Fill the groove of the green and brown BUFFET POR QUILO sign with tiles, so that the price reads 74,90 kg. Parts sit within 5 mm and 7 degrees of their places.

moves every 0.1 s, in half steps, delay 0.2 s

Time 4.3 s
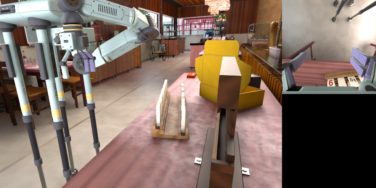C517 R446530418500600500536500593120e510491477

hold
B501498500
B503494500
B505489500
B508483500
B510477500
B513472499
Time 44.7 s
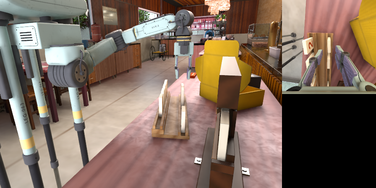C517 R551545467499600500598501482038e471503502

R500502500e500498500
hold
hold
R498510499500496500500
R498522499500494500500
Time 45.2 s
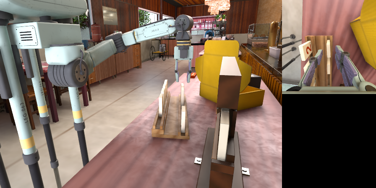C517 R552548468500600500598500480038e470505503

R499540502500494500500
R499550502500496500500
R500546500e497520505
R500534500e499508502
R500516500e499506502
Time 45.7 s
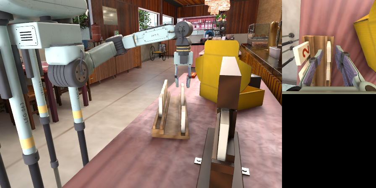C517 R551556468500600500599500484038e470509504

hold
hold
R500500500
R500500500500500500462
hold
hold
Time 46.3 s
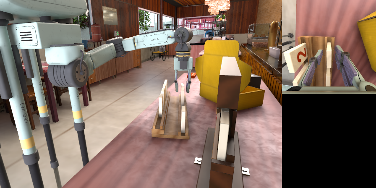C517 R551560468500600500599500484038e469511505

hold
hold
hold
hold
hold
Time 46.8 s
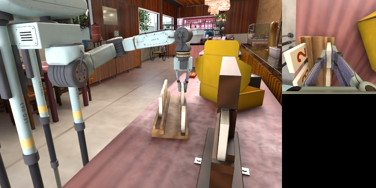C517 R551560468500600500599500485012e469511505

hold
hold
R500498500
R500488500
R500472500500498500500
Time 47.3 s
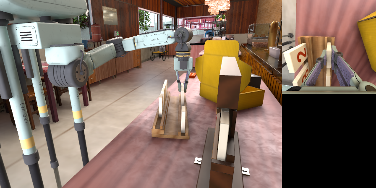C517 R551560468500600500599500485011e469511505

R496444500500496500500
R487422498500490500500e490458493
R468412493500476500500e477446493
R453414482500462500500e468442493
R449422459499454502500e471444491
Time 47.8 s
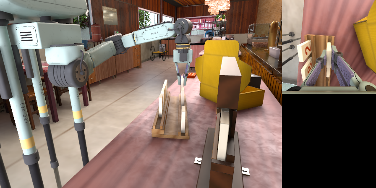C517 R550549468500600500599500488011e469505504

R453438437499452502500e486454487
R462456417499450502500e509476486
R473470405499450502500e533490483
R481482397499450502500e546494478
R484490395499450502500e552498474
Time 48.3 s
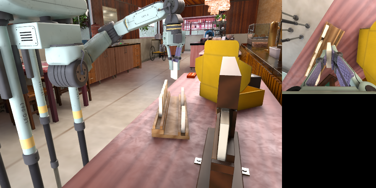C517 R538530455501600501596499529011e464493501

R485494393497450501500e557500470
R485496393498450499500e559498466
R482498396500452500500e553486459
R480498395500450500500e556486454
R482500396498450499500e556488449
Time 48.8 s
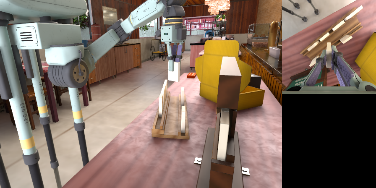C517 R533527427500600501572500569011e478491493

R483500394497450501500e557490446
R482500396497450501500e559494438
R484500395498450499500e562500432
R484502396498450499500e553492428
R484500395498450499500e552494421
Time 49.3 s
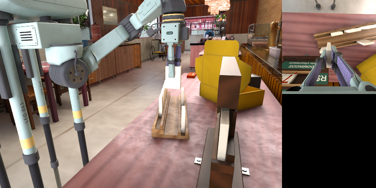C517 R528527398500600501534500594011e493488478

R484498395498450499500e553504414
R485500393498450499500e551508409
R486500396498450499500e545510406
R484498395498450499500e533498405
R486498396497450501500e524496405
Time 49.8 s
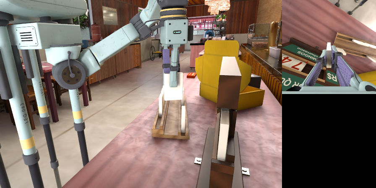C517 R524527369500600501488499599011e508487455

R486498396498450499500e518500402
R486500396500450500500e511500399
R488500396498452499500e509508398
R492500396498452499500e502508399
R499500393498450499500
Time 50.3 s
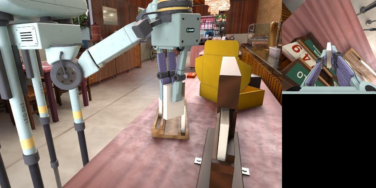C517 R519527340499600501444499583011e514487427

R506502396498450499500
R516502399498452499500
R532504411499462497500
R543508430499476497500
R543508457498488499500
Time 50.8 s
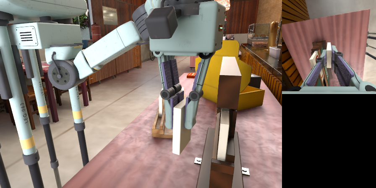C517 R519527312499600501413499550011e511489399

R535506479498496499500e491504473
R521502494
hold
hold
hold
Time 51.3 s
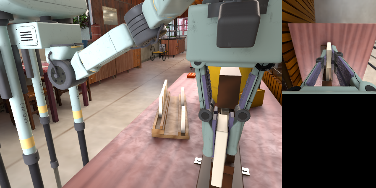C517 R528529301499600500408499539011e507491385

hold
R506500512
R510502520
R515504529
R517504535
R517502537
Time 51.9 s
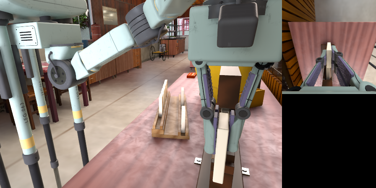C517 R529529303500600500408500540011e508491388

R517500535
R517498533
R516500530e504492529
R515500525
R513500520
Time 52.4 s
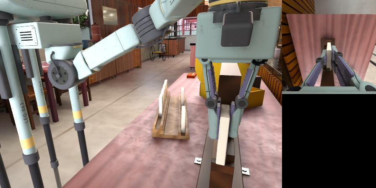C517 R534529312500600500408500540011e512491397

R507504512
R503510504
R502512501
R500516500
R500516500
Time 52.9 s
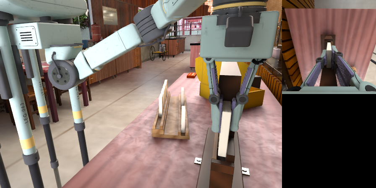C517 R536530317499600500408499540011e513491401

R498514499
R498510499
R500508500
hold
hold
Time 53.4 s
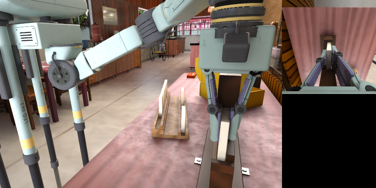C517 R536534317500600500408500540011e514492402

hold
R498500499500500500527
hold
R500500500
hold
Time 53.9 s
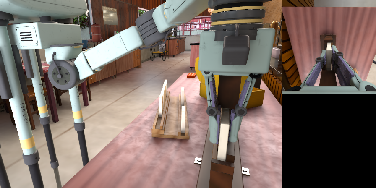C517 R536534317500600500408500540016e514492402

hold
hold
R500492500
R499478497
R495458496
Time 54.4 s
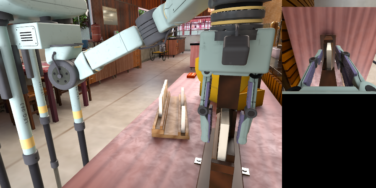C517 R536534317500600500408500540038e514493402

R492436494
R473434505e481464498
R441454520500498500500e488462530
R424478543501496498500
R424496565500494500500
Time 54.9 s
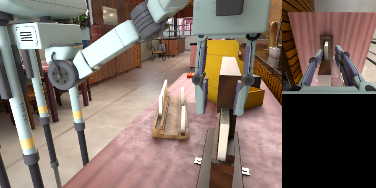C517 R531521317500600500408500539038e511487400

R437508585499494502500
R459514598501494503500e501490607
R476516609502494501500
R489514610502494501500
R499512613501494503500
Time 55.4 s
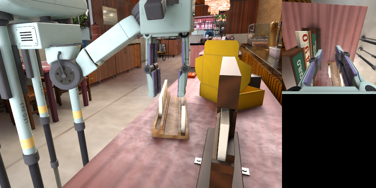C517 R515522338501600500406501535038e511482423

R509510611
R513510611501496503500e476518604
R514510613502494501500
R513510611502494501500
R514512613502494501500
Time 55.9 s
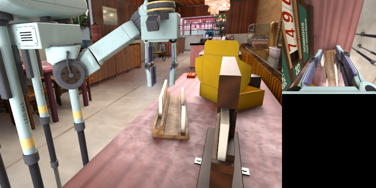C517 R516524368501600499405501530038e508485453

R513512611502494501500
R512512613502494501500e448528588
R514514613502494501500e427508587
R512516613502494501500e421508580
R512520608502494501500e428520570
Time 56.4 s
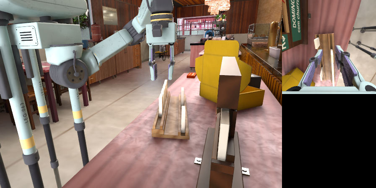C517 R520527398501600500403501525038e497493478

R515526607e419512565
R512540599500496500500e424516556
R508550584500496500500
R506552561502496501500
R504544533
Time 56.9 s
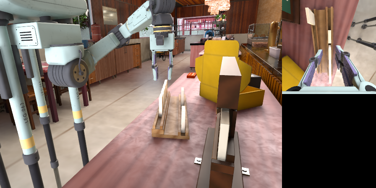C517 R523535426500600499402501520038e476497497

R501526512
R499512502
hold
hold
hold
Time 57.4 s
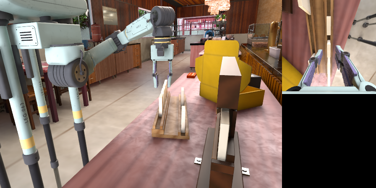C517 R524544432500600500402500519038e471504502

R501510498
R501524498
R501542498
R500550500
R500544500
R500530500
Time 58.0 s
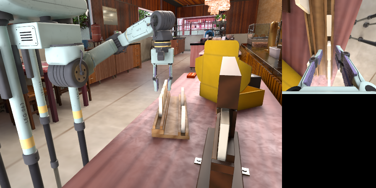C517 R524549432500600500402500519038e471506503

R500516500
hold
R500500500
hold
R500500500500500500462
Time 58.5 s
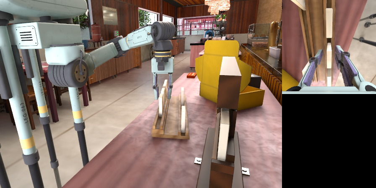C517 R524556432500600500402500519038e471510504

hold
hold
hold
hold
hold
hold
